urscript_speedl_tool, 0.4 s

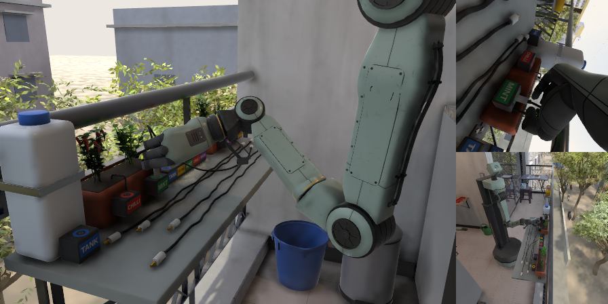R -182 274 841, -78 42 46, -51 -1 -86, 9, tips 22 36 128, 23 77 130, 8 52 88, -14 48 79. Base. Camera 371, 0 28 96, 100 0 0

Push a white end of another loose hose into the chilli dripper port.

speedl(in_tool([0.014, 0.003, -0.042, 0.01, 0.01, 0.00]), a=5)
rq_move(233)
set_thumb([0.001, -0.004, 0.000])
set_index([0.000, 0.001, -0.001])
set_middle([0.000, 0.000, 0.000])
set_ring([0.000, 0.000, 0.000])
set_base([0.000, 0.000, 0.000])
